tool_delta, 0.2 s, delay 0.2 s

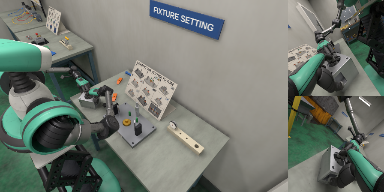R -388 892 905, -25 96 14, -83 -29 47, 55, tips 15 12 124, 23 82 126, 6 82 125, -10 40 67, -22 39 60. L -466 893 970, 21 89 -39, -70 42 58, 59, tips 15 -10 124, 24 -84 125, 6 -84 125, -10 -40 66, -21 -39 59. Base. Camera 963, 0 68 73, 100 0 0

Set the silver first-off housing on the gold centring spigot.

R500498506500500500490t500506500i500495500m500495500r500500500l500499499 L498502506500500500489t500494500i500505500m500505500l501500499 B500500500
